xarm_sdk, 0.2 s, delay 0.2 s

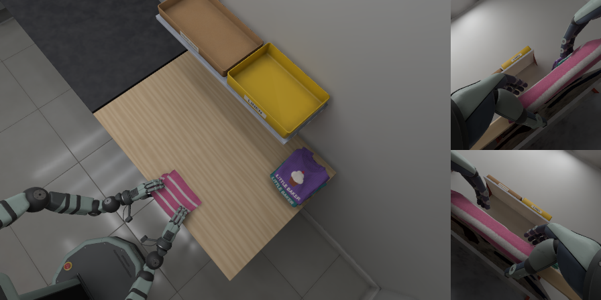R 629 -51 813, 74 41 -54, 55 9 83, 72, tips 12 -3 104, 18 81 105, 3 82 105, -10 82 102. L 621 87 811, 78 -30 -55, -57 3 -82, 71, tips 12 3 105, 18 -81 106, 3 -82 105, -11 -82 102. Base. Camera 678 -214 1963, 24 22 -95, 78 -62 6
right.set_servo_cartesian([629.4, -50.5, 812.6, 123.1, -9.0, 113.0])
right.set_gripper_position(760)
right.move_thumb(12.2, -3.2, 104.4)
right.move_index(18.1, 81.1, 105.4)
right.move_middle(3.1, 81.8, 105.0)
right.move_ring(-10.4, 81.8, 102.1)
left.set_servo_cartesian([621.0, 86.7, 810.9, -123.7, -8.2, -105.6])
left.set_gripper_position(754)
left.move_thumb(12.3, 2.6, 104.6)
left.move_index(17.8, -81.3, 105.5)
left.move_middle(3.3, -81.6, 105.3)
left.move_ring(-10.8, -81.8, 102.3)
base.move(0.0, 0.0, 0.0)

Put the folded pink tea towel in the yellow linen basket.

right.set_servo_cartesian([626.0, -50.5, 816.1, 123.1, -9.1, 113.0])
right.set_gripper_position(671)
right.move_thumb(12.4, 1.6, 104.7)
right.move_index(18.0, 75.8, 105.4)
right.move_middle(3.1, 75.9, 105.0)
right.move_ring(-10.3, 76.6, 102.1)
left.set_servo_cartesian([617.2, 86.9, 813.3, -123.7, -8.2, -105.6])
left.set_gripper_position(679)
left.move_thumb(12.4, -2.0, 104.9)
left.move_index(17.8, -76.9, 105.5)
left.move_middle(3.4, -76.8, 105.3)
left.move_ring(-10.8, -76.9, 102.3)
base.move(0.0, -0.1, 0.0)
